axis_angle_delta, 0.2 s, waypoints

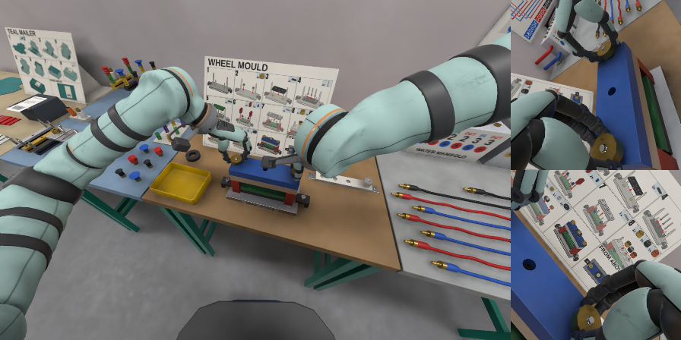R 444 -96 986, 0 0 -100, 99 -16 0, 23, tips 13 20 106, 21 54 107, 6 56 106. L 485 54 986, 1 0 -100, -26 96 -1, 23, tips 13 -20 105, 20 -56 106, 5 -55 107. Base. Head 1 39. Camera 180 1 1303, 64 1 -77, 1 -100 0

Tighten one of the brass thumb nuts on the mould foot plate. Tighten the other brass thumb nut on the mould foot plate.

right position: -0.1 0.0 -0.1; rotation: -0.08 0.99 -0.13 0.1; gripper: 0.5; thumb: 0.4 3.7 -1.8; index: -0.4 -1.8 -0.8; middle: -0.1 -1.6 -0.9
left position: 0.0 0.0 0.0; rotation: 0.66 -0.19 -0.73 0.1; gripper: 0.5; thumb: 0.4 -3.2 -1.4; index: -0.3 1.7 -0.6; middle: -0.1 1.4 -0.8
base: 0.0 0.0 0.0
head: 0.1 0.0
